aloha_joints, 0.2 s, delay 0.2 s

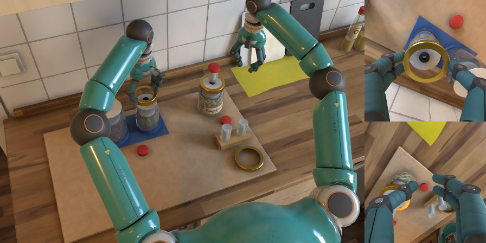R joints 145 53 -85 50 -72 111 -18, 620 -203 199, -1 -1 -100, -65 -76 1, 24, tips 0 -21 145, 12 20 146, -12 20 147. L joints 150 53 -98 63 -60 100 164, 599 147 172, 0 -1 -100, -55 84 -1, 69, tips 0 46 145, 12 -40 147, -12 -41 147. Torso joints 326. Base. Camera -211 270 1021, 61 -19 -77, -27 -96 2
[2.622, 0.924, -1.704, 1.101, -1.053, 1.749, 2.859, 0.55, 0.000, 0.046, 0.145, 0.012, -0.040, 0.147, -0.012, -0.041, 0.147, 2.526, 0.918, -1.477, 0.874, -1.263, 1.944, -0.318, 0.19, 0.000, -0.021, 0.145, 0.012, 0.020, 0.146, -0.012, 0.020, 0.147, 0.326, 0.000, 0.000, 0.000]

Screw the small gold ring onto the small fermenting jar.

[2.599, 0.930, -1.706, 1.131, -1.062, 1.715, 2.871, 0.43, 0.000, 0.031, 0.144, 0.012, -0.028, 0.146, -0.012, -0.028, 0.146, 2.526, 0.919, -1.477, 0.874, -1.263, 1.944, -0.317, 0.19, 0.000, -0.021, 0.145, 0.012, 0.020, 0.146, -0.012, 0.021, 0.147, 0.326, 0.000, 0.000, 0.000]
